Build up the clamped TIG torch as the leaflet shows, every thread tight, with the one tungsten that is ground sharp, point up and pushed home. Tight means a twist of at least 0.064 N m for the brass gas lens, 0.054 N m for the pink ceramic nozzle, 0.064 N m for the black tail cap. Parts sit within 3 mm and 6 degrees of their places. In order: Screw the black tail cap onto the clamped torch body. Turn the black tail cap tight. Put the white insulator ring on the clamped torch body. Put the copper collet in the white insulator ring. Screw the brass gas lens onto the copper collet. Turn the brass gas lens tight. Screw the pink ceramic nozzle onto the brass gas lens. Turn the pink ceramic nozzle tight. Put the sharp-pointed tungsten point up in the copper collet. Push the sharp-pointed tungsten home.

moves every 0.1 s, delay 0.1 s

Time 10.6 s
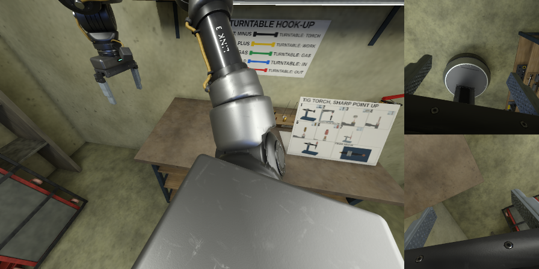C543 R436560365500600500460500409110e502488354 L361588268500600500541500591110e398511219 E434543

B500500562
L501500501 B500500556
B500500551
B500500545
R501500501 B500500539
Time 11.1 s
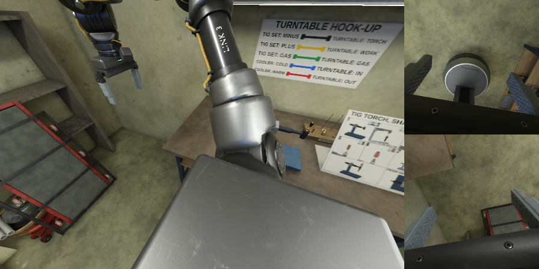C543 R436560365500600500460500409110e501488354 L361588268500600500541500591110e398512218 E434543

B500500533
R502500501 B500500528
L501499501 B500500521
B500500514
L501500502 B500500507
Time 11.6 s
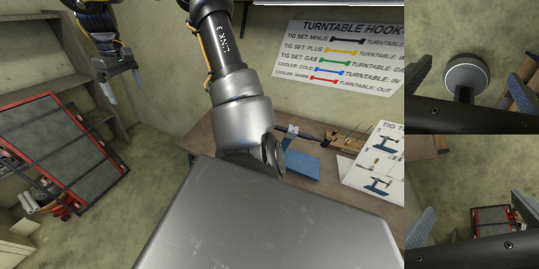C543 R436561366500600500460500409110e499488354 L361588268500600500541500591110e398512217 E434543

B498500502
B494500501
R502499500 B487500501
B479500503
B471500504
